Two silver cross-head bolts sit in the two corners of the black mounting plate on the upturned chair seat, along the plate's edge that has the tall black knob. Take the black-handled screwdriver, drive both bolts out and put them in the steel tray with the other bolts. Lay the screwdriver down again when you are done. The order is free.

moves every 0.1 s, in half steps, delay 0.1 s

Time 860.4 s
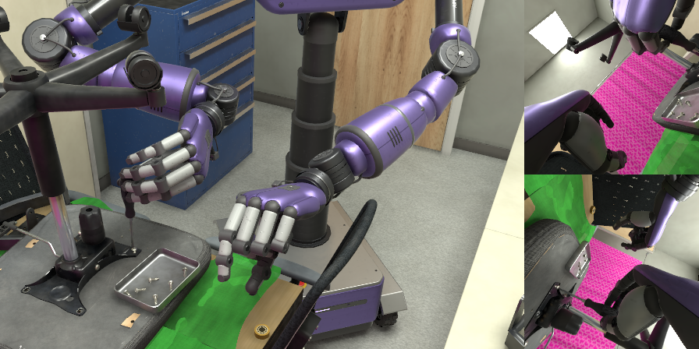C531 R428672520415521453547494412026t526555718i537607719m507608719r479602713l452606691e361623612 L490689468468566432553572545045t527467718i527368720m511424630r483430616l463432604e618629611

hold
R499500503
R500504504
hold
hold
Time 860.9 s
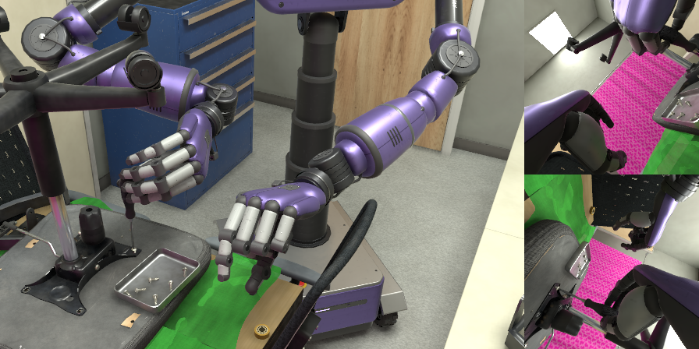C531 R428672520415521452548494412026t526556718i537607719m507608719r479602713l452606691e361623612 L490689467468566432553572545045t527467718i527368720m511424630r483430616l463432604e618629611

hold
hold
hold
R499498503
R499494503
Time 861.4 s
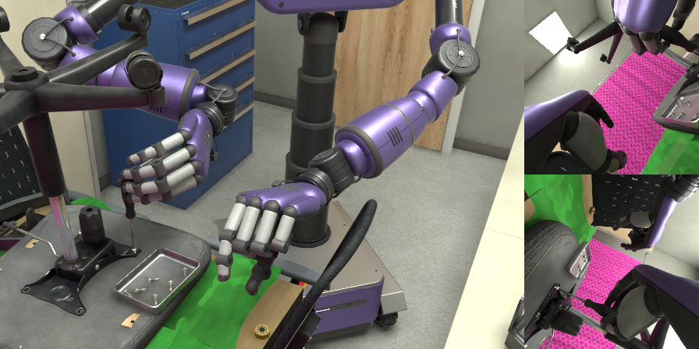C531 R428672520415521452548494412026t526556718i537607719m507608719r479602713l452606691e361623612 L490689467468566432553572545045t527467718i527368720m511424630r483430616l463432604e618629611

hold
R501496502
hold
hold
hold
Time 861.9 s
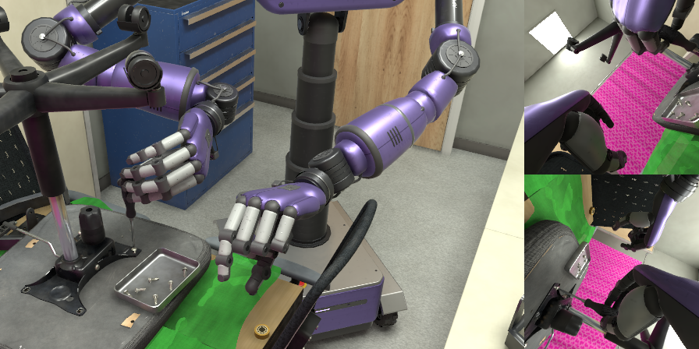C531 R428672520415522452548494412026t526555718i537607719m507608719r479602713l452606691e361623612 L490689467468566432553572545045t527467718i527368720m511424630r483430616l463432604e618629611

hold
R499502503
R499506503
hold
hold
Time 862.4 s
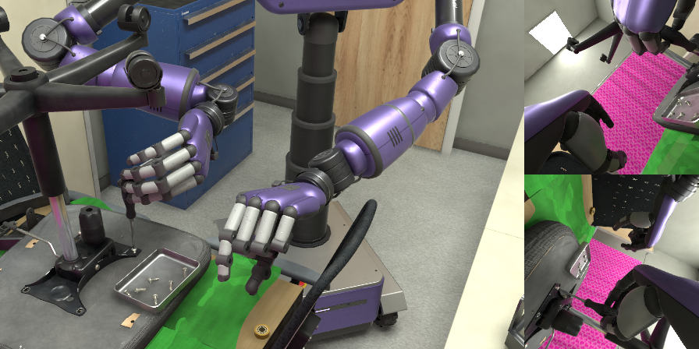C531 R428672520415522452548494412026t526556718i537607719m507608719r479602713l452606691e361623612 L490689467468566432553572545045t527467718i527368720m511424630r483430616l463432604e618629611

R499500503
hold
hold
R496502505500488500500
R493504508500474500500
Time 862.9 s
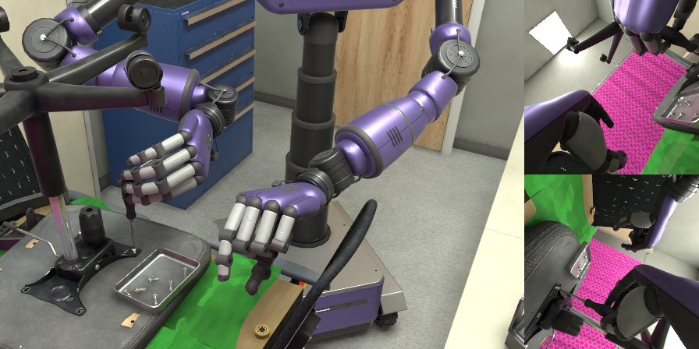C531 R428673520415522451549494413026t526556718i537607719m507608719r479602713l452606691e359621613 L490689467468566432553572545045t527467718i527368720m511424630r483430616l463432604e618629611

R489504513500464500500
R487502514500458500500
R484502513500454500500
R483502511502454499500
R481502510502454499500
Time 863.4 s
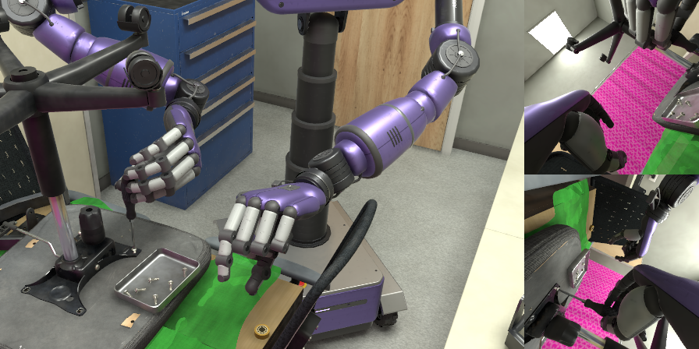C531 R428673520438520424576493436026t525556718i537607719m507608719r479602713l452606691e344589620 L490689467468566432553572545045t527467718i527368720m511424630r483430616l463432604e618629611

R480502509502452499500t504528491
R479502507502450499500
R476502506503450501500
R477500503503452501500
R476502502503452501500
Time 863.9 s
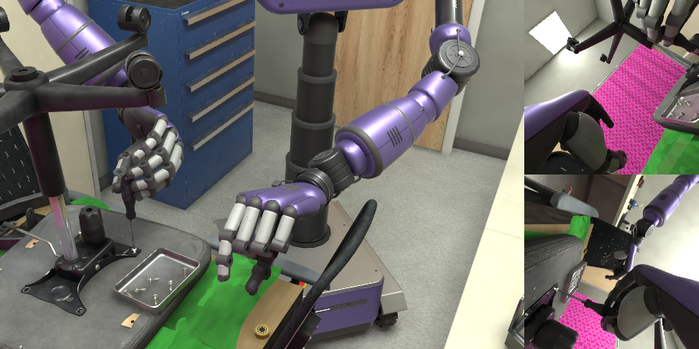C531 R426673521480520404597493478026t525556718i537607719m507609719r479602713l452606691e341555622 L490689467468566432553572545045t527467718i527368720m511424630r483430616l463432604e618629611

R476502497501452502500
R478502496501454502500e506476490
R479502495501456502500e506494486
R480502492501456502500
R482502492501458502500
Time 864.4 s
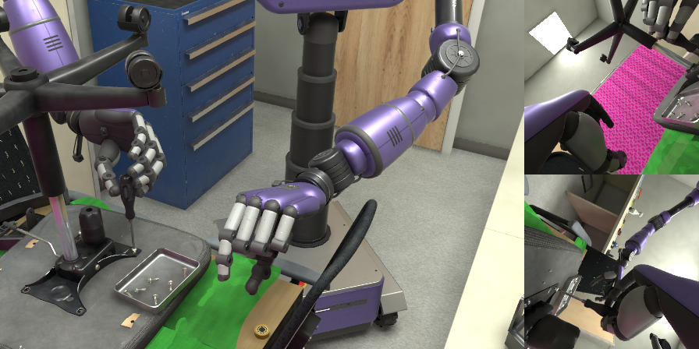C531 R424673521525520405597493524026t525556718i537607719m507609719r479602713l452606691e343546620 L490689467468566432553572545045t527467718i527368720m511424630r483430616l463432604e618629611

R485502492501464502500
R488498495501476502500
R495492498
R501486502499506503500
R507484505498516501500
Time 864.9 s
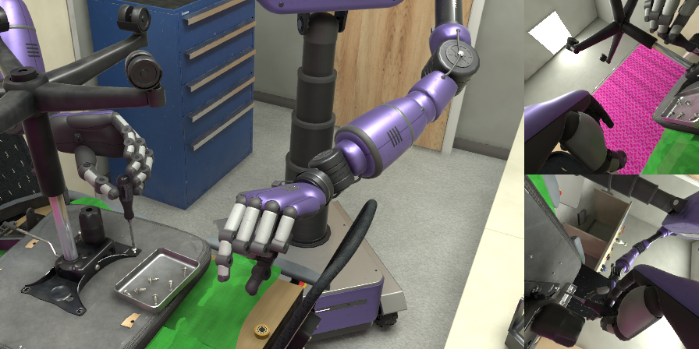C531 R423672520548521415588493548026t526556718i537607719m507608719r479602713l452606691e343547619 L490689467468566432553572545045t527467718i527368720m511424630r483430616l463432604e618629611

R509488509500526500500
R512494510500540500500
R515498510499548498500
R518498513499548498500
R520498512499546498500
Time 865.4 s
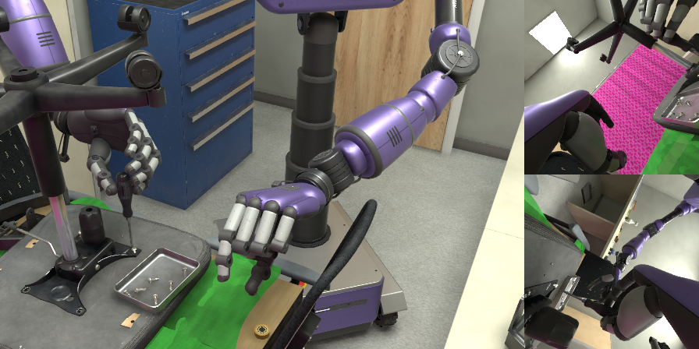C531 R424670520516521404599494515026t526556718i537607719m507608719r479602713l452606691e343544622 L490689467468566432553572545045t527467718i527368720m511424630r483430616l463432604e618629611

R518498508500546500500
R520496508500546500500
R521496505499546498500
R522498502499546498500
R518498500499544498500
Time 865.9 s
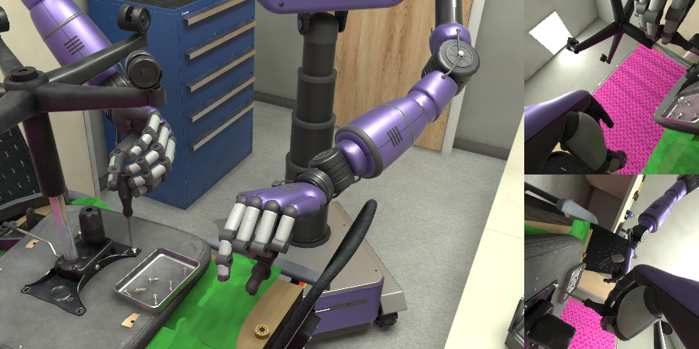C531 R425670520471522407595495469026t526556718i537607719m507608719r479602713l452606691e341561622 L490689468468566432553572545045t527467718i527368720m511424630r483430616l463432604e618629611

R517496498497542499500
R517496498497542499500
R516498496497540499500
R515498494497540499500
R512498493497540499500
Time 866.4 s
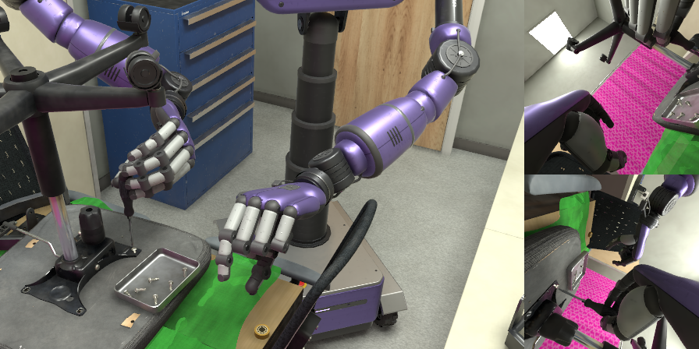C531 R426670520435522427574495433026t526556718i537607719m507608719r479602713l452606691e346596618 L490689467468566432553572545045t527467718i527368720m511424630r483430616l463432604e618629611

R512498493497540499500
R511500492496538500500
R510500493496532502500
R506502499498516501500
R502502504
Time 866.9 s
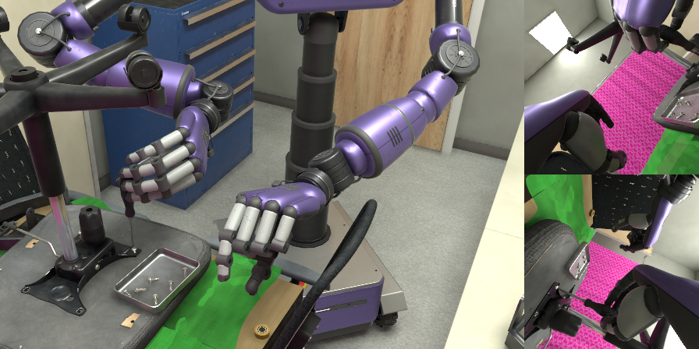C531 R428671519415522453547495412026t526556718i537607719m507608719r479602713l452606691e361624613 L490689467468566432553572545045t527467718i527368720m511424630r483430616l463432604e618629611

hold
hold
hold
hold
R499498503
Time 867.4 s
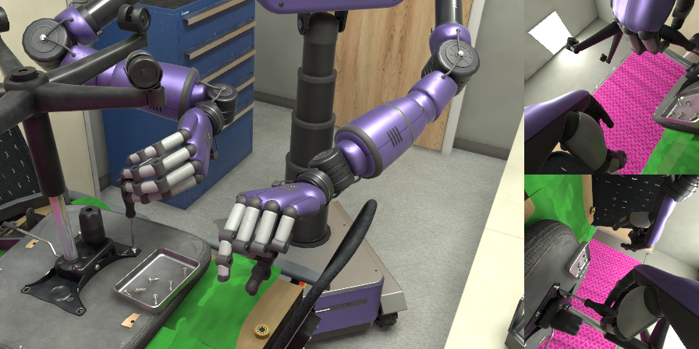C531 R428671520415521452548494412026t526556718i537607719m507608719r479602713l452606691e360624613 L490689467468566432553572545045t527467718i527368720m511424630r483430616l463432604e618629611

R500500500
R500504500
R501506502
hold
R499500503
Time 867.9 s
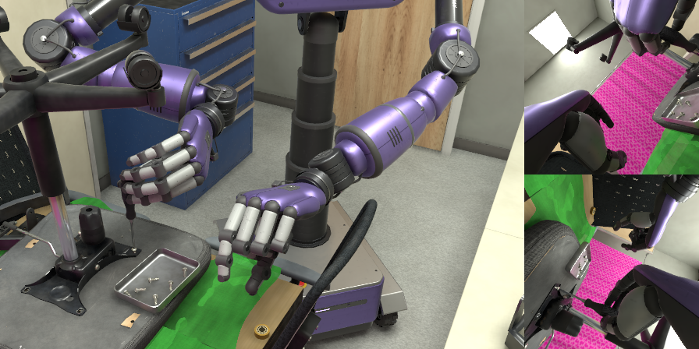C531 R428672520415521452548494412026t526556718i537607719m507608719r479602713l452606691e361624614 L490689467468566432553572545045t527467718i527368720m511424630r483430616l463432604e618629611

hold
hold
Rt505528491
hold
R496502505500490500500
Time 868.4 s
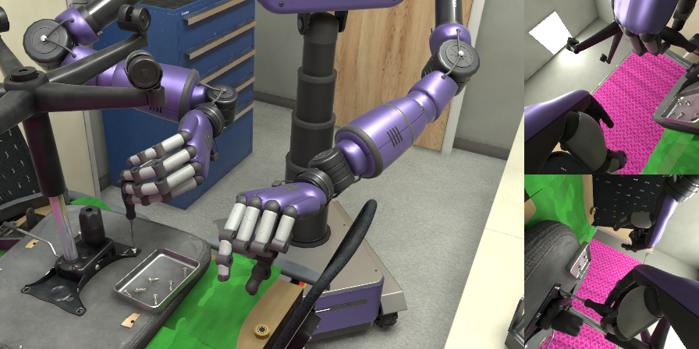C531 R428672519415521452548494412026t526556718i537607719m507608719r479602713l452606691e361624614 L490689467468566432553572545045t527467718i527368720m511424630r483430616l463432604e618629611

R493504508500476500500
R489504513497464499500
R487502514499458498500
R486502512500454500500
R485502510502454499500
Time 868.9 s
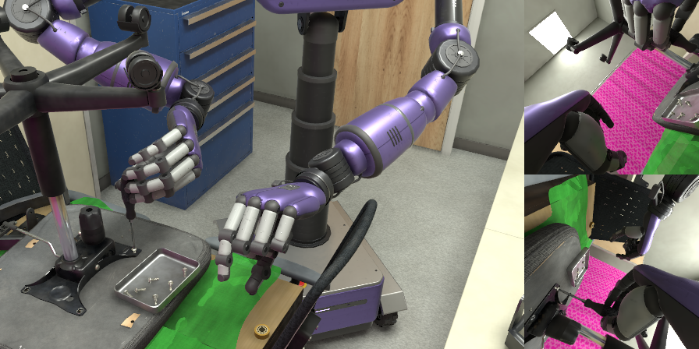C531 R428672520434520427573493432026t526556718i537607719m507609719r479602713l452606691e346597619 L490689467468566432553572545045t527467718i527368720m511424630r483430616l463432604e618629611

R481502510502454499500
R480502509502454499500
R479502507502452499500
R478502505501450502500
R477502503501450502500
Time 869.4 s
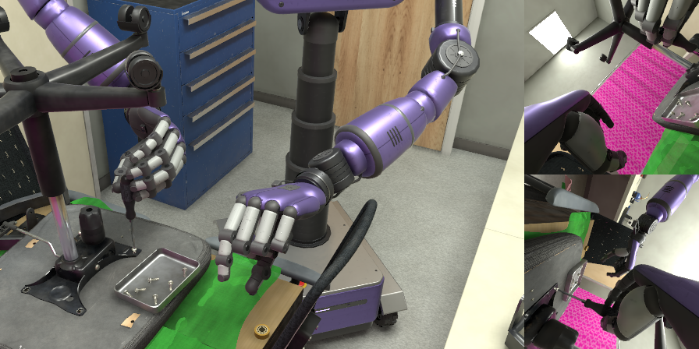C531 R426672521474520406596493472026t526556718i537607719m507609719r479602713l452606691e341560621 L490689467468566432553572545045t527467718i527368720m511424630r483430616l463432604e618629611

R478502501503452501500
R477502499503452501500
R478502498501454502500
R479502495501454502500e505496488
R482502492500456500500e503514485
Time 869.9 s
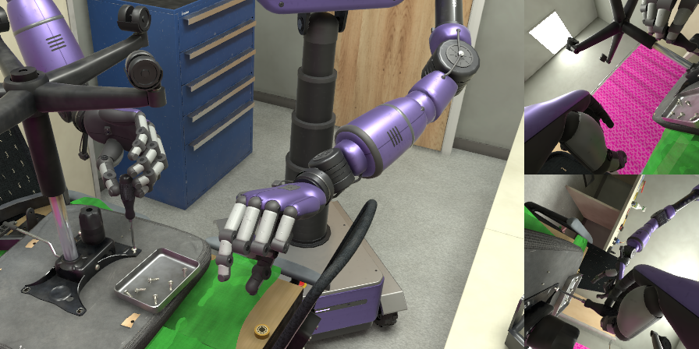C531 R424672521520521404598493519026t526556718i537607719m507609719r479602713l452606691e343545620 L490689468468566432553572545045t527467718i527368720m511424630r483430616l463432604e618629611

R485504492501458502500
R487504493501464502500
R489500497501476502500
R495492498499490503500
R501486502498504501500
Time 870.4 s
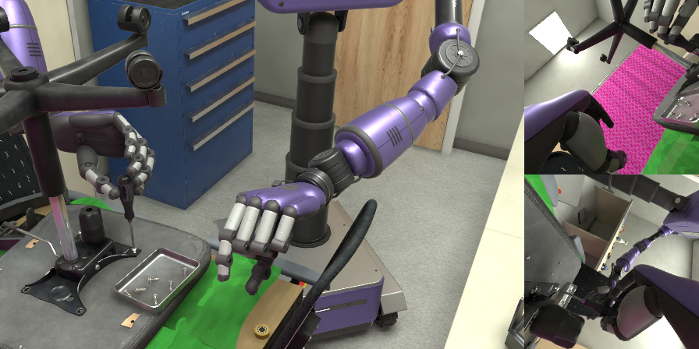C531 R423672520548522415587494548026t527556718i537607719m507608719r479602713l452606691e343548618 L490689467468566432553572545045t527467718i527368720m511424630r483430616l463432604e618629611

R506486503500514500500
R508490507500526500500
R514492509497538499500
R518496513497546499500
R518496513500548500500
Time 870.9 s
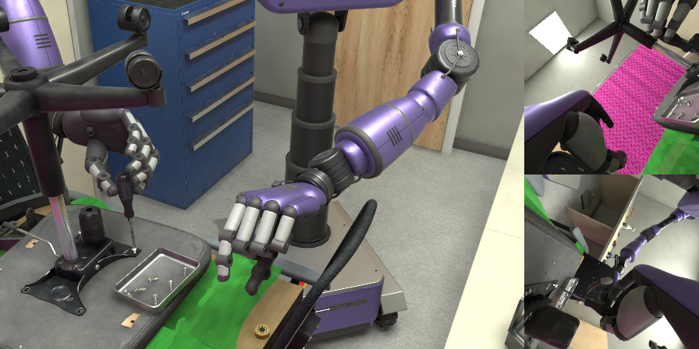C531 R424670519523521405597494522026t527556718i537607719m507608719r479602713l452606691e343543620 L490689467468566432553572545045t527467718i527368720m511424630r483430616l463432604e618629611

R518498513502548499500
R519496510499546498500
R520498508499546498500
R521498505499546498500
R522496502499546498500
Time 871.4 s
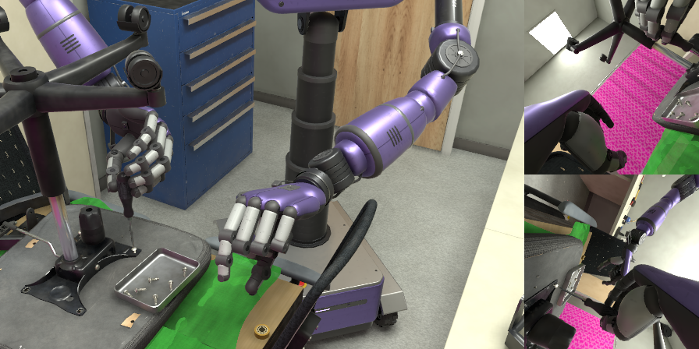C531 R425670520476521405596495474026t527556718i537607719m507608719r479602713l452606691e341555622 L490689467468566432553572545045t527467718i527368720m511424630r483430616l463432604e618629611

R519496501499544498500
R518498500499542498500
R517498498497542499500
R516496496497540499500
R515496494497540499500t502527491
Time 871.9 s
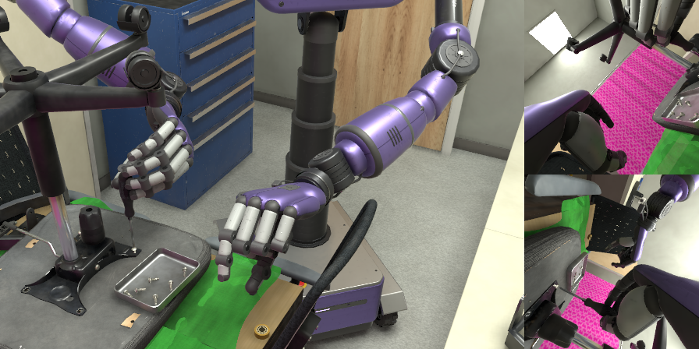C531 R426671520439522424577495436026t527556718i537607719m507608719r479602713l452606691e344588620 L490689467468566432553572545045t527467718i527368720m511424630r483430616l463432604e618629611

R512496493497540499500
R512498493496540500500
R511500492496538500500
R511502494498532501500e573614468
R506500499498518501500e549564474
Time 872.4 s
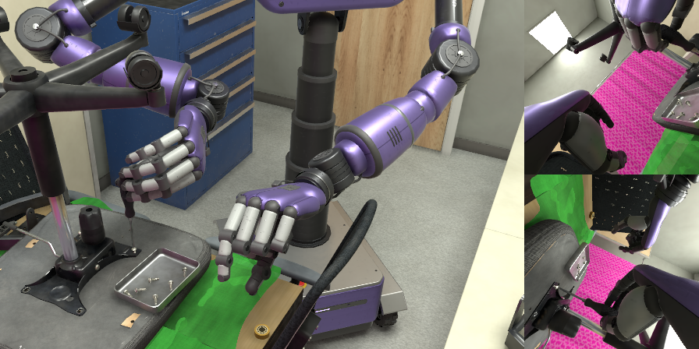C531 R427671519416522451549494413026t527555718i537607719m507608719r479602713l452606691e359622615 L490689467468566432553572545045t527467718i527368720m511424630r483430616l463432604e618629611

R503502501
R499500503
hold
hold
hold
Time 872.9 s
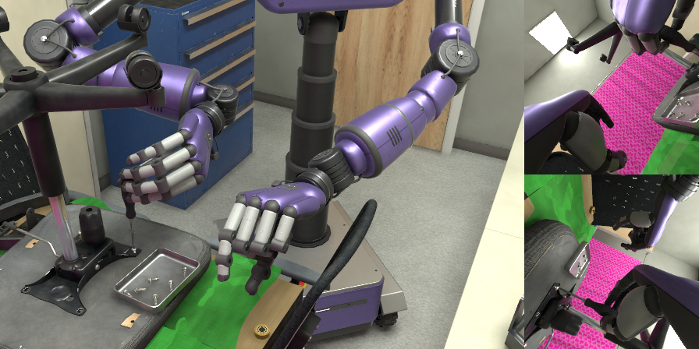C531 R428672519415521452548494412026t527555718i537607719m507608719r479602713l452606691e361624614 L490689467469566432553572545045t527467718i527368720m511424630r483430616l463432604e618629611

R498496505
R497496506
hold
hold
hold
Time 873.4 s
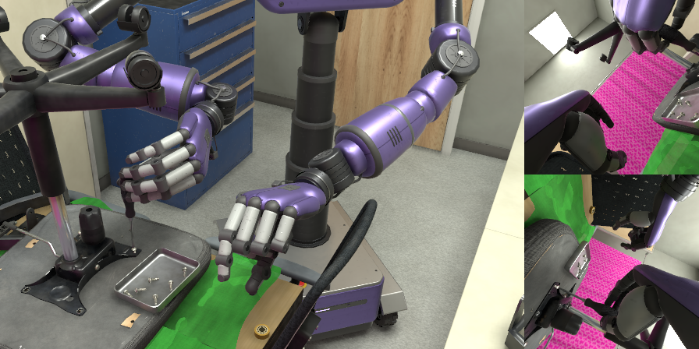C531 R428671520415521452548494412026t527555718i537607719m507608719r479602713l452606691e360624614 L490689467468566432553572545045t527467718i527368720m511424630r483430616l463432604e618629611

R500500504
R501500506
R501504506
R500506504
hold
hold
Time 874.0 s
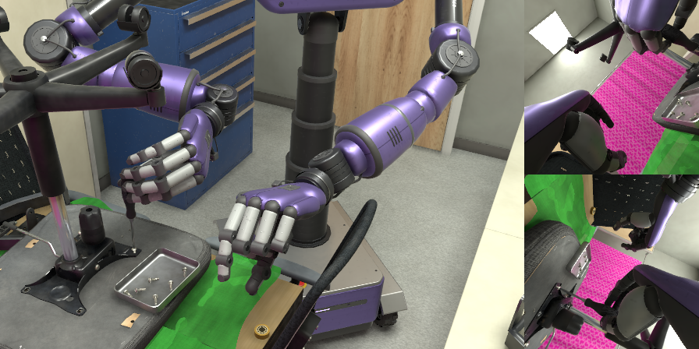C531 R428672521415521452548494412026t527555718i537607719m507608719r479602713l452606691e361625614 L490689467468566432553572545045t527467718i527368720m511424630r483430616l463432604e618629611

hold
hold
R496502505500488500500
R492504506500474500500
R488504511500464500500
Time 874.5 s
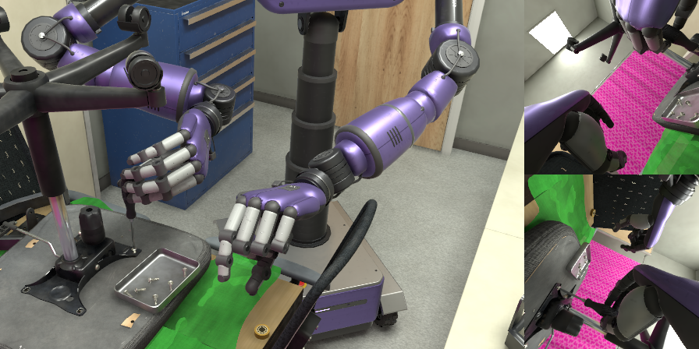C531 R428672520419521445555494417026t526555718i537607719m507608719r479602713l452606691e356618616 L491689467468566432553572545045t527467718i527368720m511424630r483430616l463432604e618629611

R485504515500458500500
R483504511502456499500
R482502509502456499500
R481502508502458499500
R480502509503456501500
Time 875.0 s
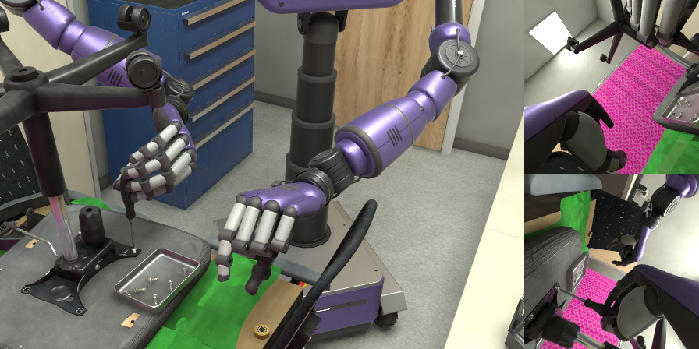C531 R427672521447520418583493445026t526555718i537607719m507608719r479602713l452606691e342582621 L490689467468566432553572545045t527467718i527368720m511424630r483430616l463432604e618629611

R479502507503454501500
R478502505503452501500
R476502502503450501500
R477502499503452501500
R476502497501454502500
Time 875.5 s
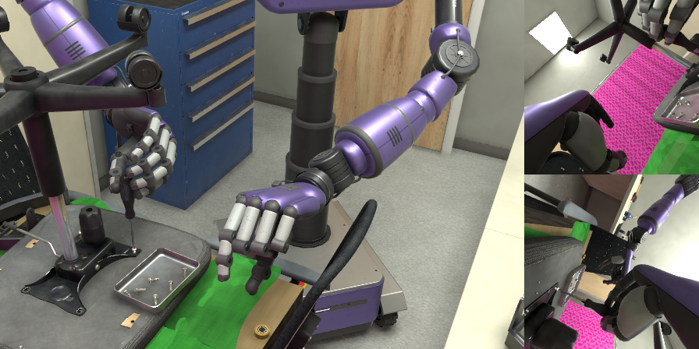C531 R425672521491521403599493489026t526555718i537607719m507608719r479602713l452606691e342551621 L490689467468566432553572545045t527467718i527368720m511424630r483430616l463432604e618629611

R478504496501456502500
R478502493501456502500
R480502492501456502500
R482504492501456502500
R484504491499462503500
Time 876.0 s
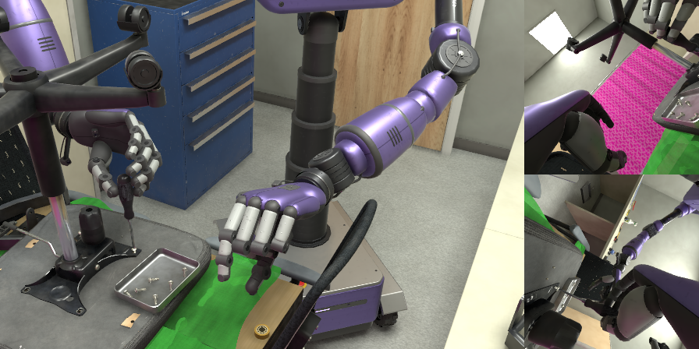C531 R423672521535521409594493534026t526556718i537607719m507608719r479602713l452606691e343546620 L491689467468566432553572545045t527467718i527368720m511424630r483430616l463432604e618629611

R486502491499470503500
R493494495501486502500
R499488498
R504486503499514503500
R508486507498522501500
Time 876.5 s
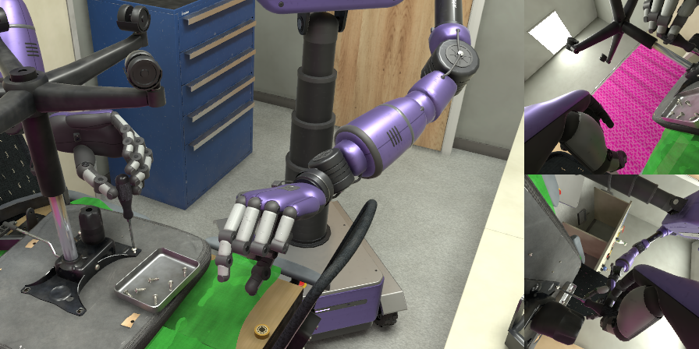C531 R423671519546521414589494545026t527556718i537607719m507608719r479602713l452606691e343547619 L490689467468566432553572545045t527467718i527368720m511424630r483430616l463432604e618629611

R513492511498534501500
R516496512500546500500
R518498513499550498500
R518496513499548498500
R517498511499546498500e487546514
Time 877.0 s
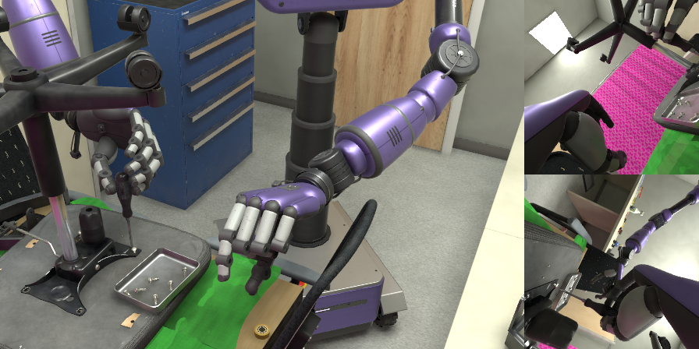C531 R424670520506521402600494505026t527556718i537607719m507608719r479602713l452606691e342544622 L490689467468566432553572545045t527467718i527368720m511424630r483430616l463432604e618629611

R518498508500544500500
R523496506499544498500
R522496504499546498500
R520498503499544498500
R516498500499542498500
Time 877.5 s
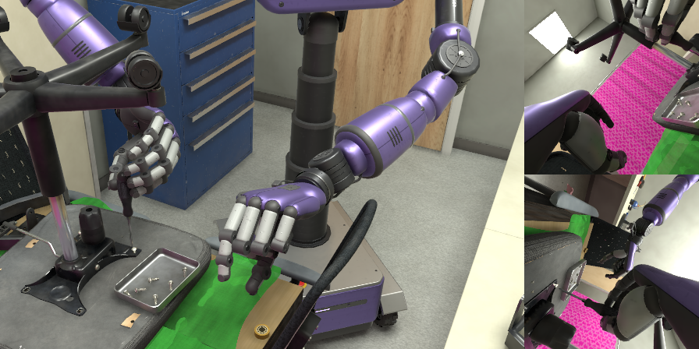C531 R425670520462521410592495460026t527556718i537607719m507608719r479602713l452606691e341564622 L490689467468566432553572545045t527467718i527368720m511424630r483430616l463432604e618629611

R517498498497542499500
R517498498497544499500
R516498496497544499500
R515498494497542499500
R515498494498540501500t502527492i499481494
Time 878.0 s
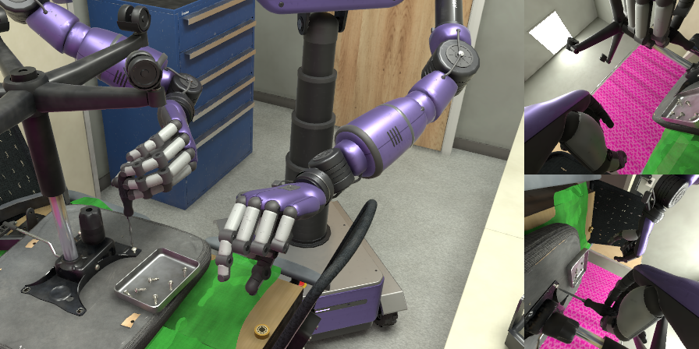C531 R426670520429522433567494426026t527556718i537607719m507608719r479602713l452606691e348600617 L490689467468566432553572545045t527467718i527368720m511424630r483430616l463432604e618629611

R512500493498538501500e574634461
R511500494498536501500
R508502498498522501500
R505502502
hold
